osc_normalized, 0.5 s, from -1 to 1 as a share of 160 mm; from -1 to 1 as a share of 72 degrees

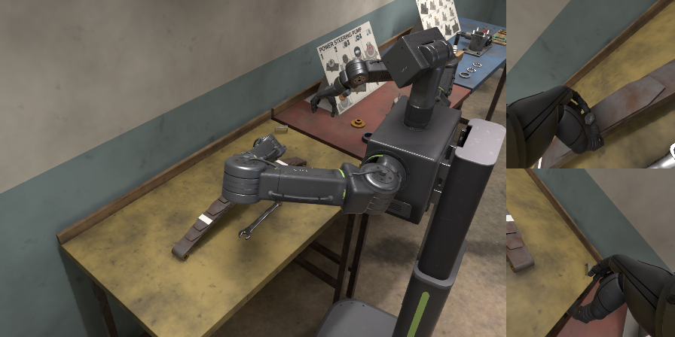R 433 -327 163, 0 0 -100, 99 10 0, 58, tips 12 4 105, 18 75 105, 4 74 105, -10 75 102, -23 76 91. L 493 107 101, -2 -1 -100, -100 7 2, 12, tips 15 -23 90, 14 -58 91, 5 -37 55, -8 -34 50, -18 -34 44. Base. Camera -122 1065 1038, 42 -67 -61, -85 -53 1

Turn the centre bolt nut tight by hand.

[-0.001, -0.002, 0.000, 0.000, 0.000, 0.000, -0.44, 0.000, 0.000, 0.000, 0.000, 0.000, 0.000, 0.000, 0.000, 0.000, 0.000, 0.000, 0.000, 0.000, 0.000, 0.000, -0.003, -0.001, 0.001, 0.001, -0.001, 0.073, 0.79, -0.002, 0.016, 0.002, 0.010, 0.044, -0.002, 0.000, 0.000, 0.022, 0.000, 0.000, 0.016, 0.000, 0.003, 0.016, 0.000, 0.000, 0.000]
